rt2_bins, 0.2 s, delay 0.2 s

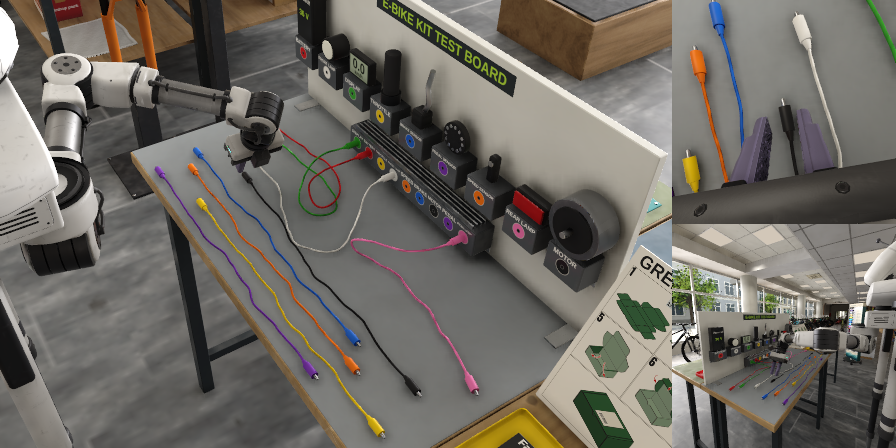R 674 244 51, 2 50 -87, 100 -4 0, 25. Base. Camera 141 -952 1036, 40 63 -67, 84 -54 0

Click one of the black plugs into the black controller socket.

0 128 130 118 128 128 128 197 128 128 128
